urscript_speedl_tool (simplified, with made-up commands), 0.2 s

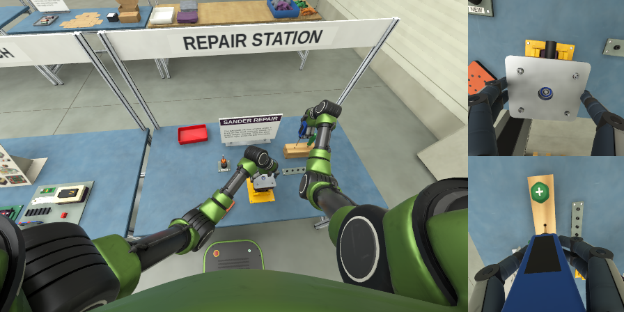R 387 721 600, -2 100 -1, 10 -1 -99, 35, tips 0 -27 144, 12 25 145, -12 25 146. L 152 791 357, -2 100 0, 99 2 12, 107, tips 0 62 146, 12 -62 147, -12 -62 147. Base. Head -4 58. Camera 944, 0 85 53, 100 0 0

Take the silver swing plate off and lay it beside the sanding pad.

right: speedl(in_tool([0.000, 0.000, 0.000, 0.00, 0.00, 0.00]), a=5)
right: rq_move(214)
right: set_thumb([0.000, 0.000, 0.000])
right: set_index([0.000, 0.000, 0.000])
right: set_middle([0.000, 0.000, 0.000])
left: speedl(in_tool([-0.004, 0.002, -0.006, -0.04, -0.01, 0.00]), a=5)
left: rq_move(69)
left: set_thumb([0.000, 0.000, 0.000])
left: set_index([0.000, 0.000, 0.000])
left: set_middle([0.000, 0.000, 0.000])
set_base([0.000, 0.000, 0.00])
set_head([0.00, 0.00])
